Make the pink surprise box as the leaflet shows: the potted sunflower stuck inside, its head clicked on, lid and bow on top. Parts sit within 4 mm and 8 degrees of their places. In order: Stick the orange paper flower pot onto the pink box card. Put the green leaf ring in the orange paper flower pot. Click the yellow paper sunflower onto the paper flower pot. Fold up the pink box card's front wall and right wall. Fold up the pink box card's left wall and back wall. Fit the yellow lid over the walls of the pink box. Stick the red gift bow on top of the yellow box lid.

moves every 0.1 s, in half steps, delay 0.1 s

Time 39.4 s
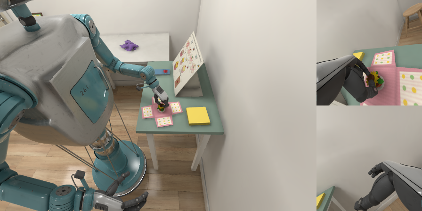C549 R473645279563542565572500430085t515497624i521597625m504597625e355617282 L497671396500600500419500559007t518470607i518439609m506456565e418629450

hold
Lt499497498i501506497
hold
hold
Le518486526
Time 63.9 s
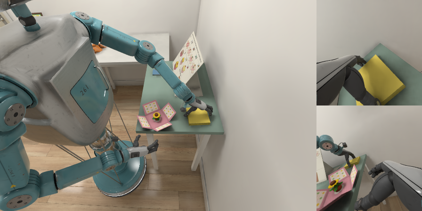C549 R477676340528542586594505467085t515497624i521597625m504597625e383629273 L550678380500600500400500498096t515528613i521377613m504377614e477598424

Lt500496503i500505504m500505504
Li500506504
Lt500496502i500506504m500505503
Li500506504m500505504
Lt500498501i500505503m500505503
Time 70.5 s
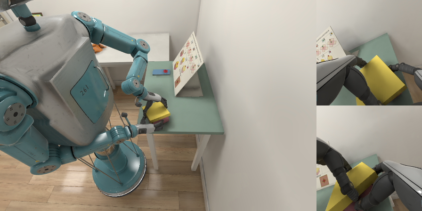C549 R485668367529542586594505466085t515497624i521597625m504597625e385634300 L488661377501599490410497456096t515521618i521389621m504390624e468604444

R500508500 L500508498
R500508500 L502506502
R498510494
R494510486
R490512470
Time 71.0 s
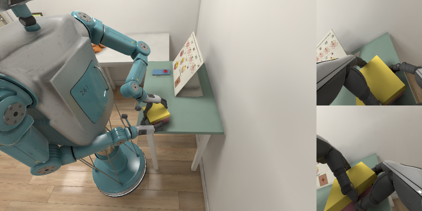C549 R484670366529542586594505466085t515497624i521597625m504597625e386634299 L488662378503600495410501456096t515521618i521389621m504390624e469605441

R484512452
R478512436
R476510430
R480506438
R484500452
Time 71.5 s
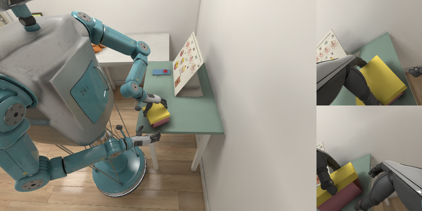C549 R479673351529542586594505466085t515497624i521597625m504597625e383632286 L488662377503600495410501456096t515521618i521389621m504390624e469605441

R490500474
hold
hold
hold
hold
L498504500502500502500
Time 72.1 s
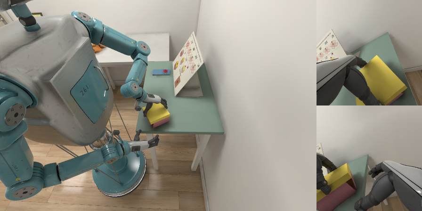C549 R478673347529542586594505466085t515497624i521597625m504597625e381631280 L488662377503600495410501456096t515521618i521389621m504390624e469605441

L498508502504500502500
L498510502
L498510504
L500510504
L500510504
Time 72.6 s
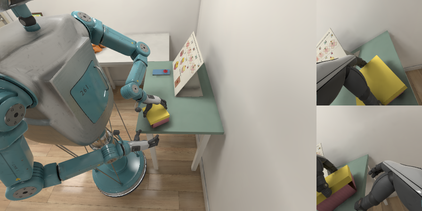C549 R478673347529542586594505466085t515497624i521597625m504597625e381631280 L488664378502600497410501456096t515521618i521389621m504390624e468606440

L500508502
L500506500
L498506502
L496504504t500498501i501503501m499503500
L496504506
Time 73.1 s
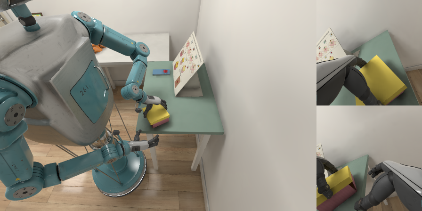C549 R478673347529542586594505466085t515497624i521597625m504597625e381631280 L488665378503600497410501456096t515521618i521388621m505390624e468606440

L496504506
L496500504504500494500
L498496502508500486500
L502496500506500488500
L504500502
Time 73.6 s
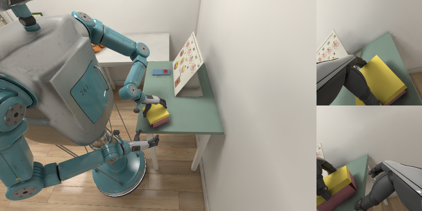C549 R478673347529542586594505466085t515497624i521597625m504597625e381631280 L487665379508600500410508456096t515521618i522389621m504390623e467607440

L508502504e506492500
L508502504500500500500
L506506504496500508500
L504508502494500514500
L502506500496500510500
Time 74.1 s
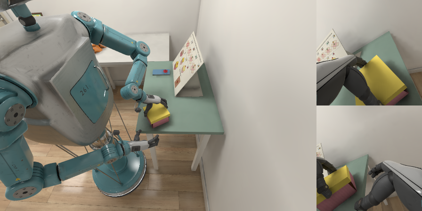C549 R478673347529542586594505466085t515497624i521597625m504597625e381630280 L489665380505600498410504456096t515521618i522389621m504390623e468606441

L500504500
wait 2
Lt500499501i499502501m500501501
L500500500t499500500i500501500m500500501
Lt500501499i500499499m500499499
L500498500t498501499i500498499m500499498
L500486500t502502499i500497499m500498498
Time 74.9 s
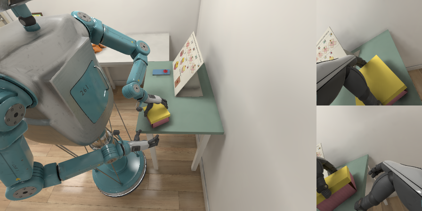C549 R478673347529542586594505466085t515497624i521597625m504597625e381631280 L489665380502600497410501456096t515522618i521387620m504389623e468605442

L500468500t500503498i500497498m500497498
L500452500t500508494i500492494m500489492
L500446500t499507495i500492493m500488492
L500450500i500493495e516480500
L500460500e514482498
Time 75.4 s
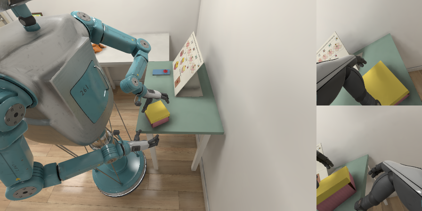C549 R478673347529542586594505466085t515497624i521597625m504597625e381630280 L489655380502600497410501456096t515531612i522379614m504378615e470603443

L500476500
hold
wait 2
Lt500500501i499501501m500501500
Lt500496503i497505504m500515503
Lt503490507i496511508m501556496
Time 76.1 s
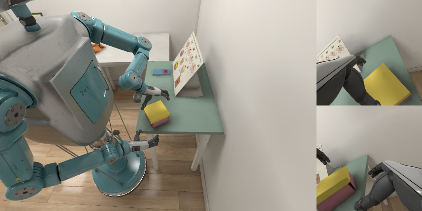C549 R478673347529542586594505466085t515497624i521597625m504597625e381631280 L489651380502600497410501456096t515531612i521377613m504376614e471600443

Lt502485509i495515510m502571476
Lt500485508i496514507m502558462
Lt501490505
Lt499495502m501508485
Lm500502493
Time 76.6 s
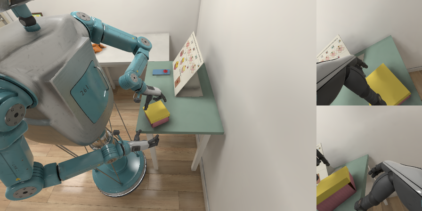C549 R478673347529542586594505466085t515497624i521597625m504597625e381631280 L489651380502600497410501456074t517513623i515394623m506454581e471600443

Lm500502495
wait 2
Lm500500499
hold
L500500504500498500500t499497501i500510502
L504502526500494500500t499492501i500516501
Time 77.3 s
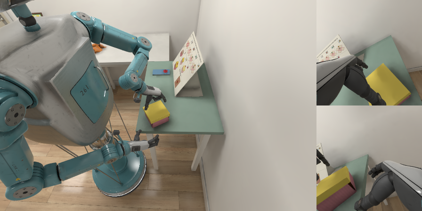C549 R478673347529542586594505466085t515497624i521597625m504597625e381631280 L489651380502600497410501456072t516512623i515394623m506456575e471600443

L508506552500488500500t500488501i500517495
L512510580500482500500t500488501i500514489
L515512602500478500500t500490498i501512484e466478580
L517514616500474502500t500490491i500504492e461468588
L517516624502472502500t500488484i500503494e453466586
